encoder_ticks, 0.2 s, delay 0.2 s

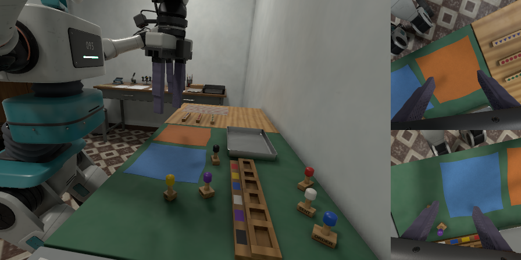R joints 114 39 -95 109 -66 94 -78, 390 -142 980, -5 3 -100, 53 85 0, 70. L joints 114 54 -94 114 108 -95 33, 403 221 975, 4 -3 -100, 47 88 -1, 88. Torso joints 283. Base. Camera 425 -647 1094, 7 94 -34, 100 -6 5
3348,2495,972,3286,1301,3114,1155,70,3343,2662,976,3349,3273,967,2421,88,283,0,0,2048

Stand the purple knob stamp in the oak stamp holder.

3310,2569,906,3247,1257,3044,1413,46,3271,2707,970,3344,3219,1038,1998,32,282,0,0,2048
